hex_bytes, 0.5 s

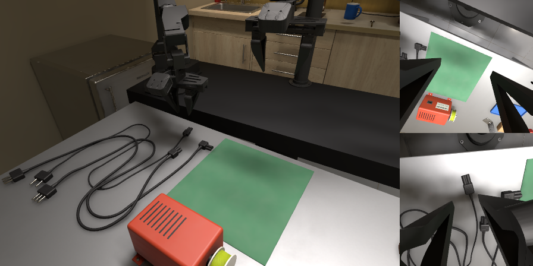R -63 373 637, 2 100 0, 90 -1 -43, 33. L 164 223 546, 1 100 -2, 89 -2 -46, 66. Camera 1304, -2 58 82, 100 4 0

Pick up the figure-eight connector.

7537D89AD8017FE7E77F7800800800800800800000
